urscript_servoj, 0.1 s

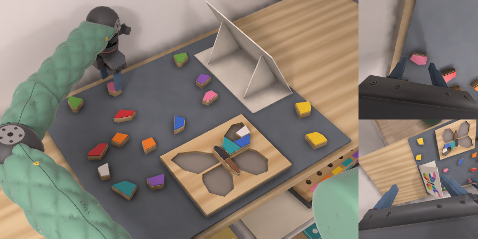R joints -19 131 32 106 129 -86 33, 666 -391 430, 0 0 -100, 0 100 0, 110. L joints 93 21 -100 67 -84 82 -31, 974 69 52, 0 0 -100, -97 -24 0, 57. Torso joints 562. Camera -71 392 1092, 59 -31 -75, -46 -89 0
servoj([-0.3242, 2.2879, 0.5665, 1.8477, 2.2492, -1.5047, 0.5776]) # right
rq_move(0) # right
servoj([1.6206, 0.3589, -1.7503, 1.1611, -1.4687, 1.4316, -0.5374]) # left
rq_move(123) # left
set_torso([0.562])

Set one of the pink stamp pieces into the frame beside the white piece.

servoj([1.6152, 0.3593, -1.7519, 1.1621, -1.4721, 1.4261, -0.5362]) # left
